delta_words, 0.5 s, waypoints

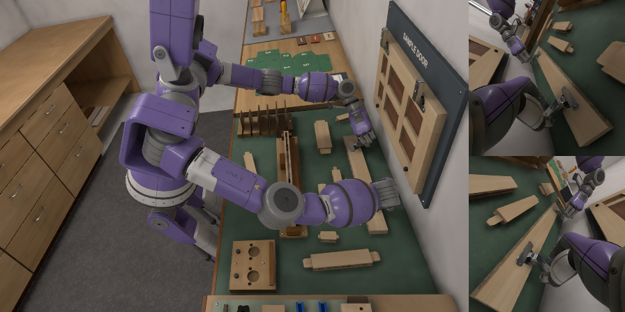R 336 871 630, 41 91 -3, 8 0 100, 4, tips 15 34 124, 15 62 125, 7 43 73, -10 41 64. L 357 869 930, 42 91 -3, 7 0 100, 5, tips 15 -33 124, 16 -61 126, 7 -44 71, -10 -40 63. Base. Camera 908, -13 67 73, 98 19 0

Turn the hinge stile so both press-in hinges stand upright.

R left 5 up 18 tipleft 2 close 4t501510497i502489497m500500494r500500494 L left 6 up 17 away 1 tipleft 2 close 5t501489497i502513495m500500494r500499494 B500500500
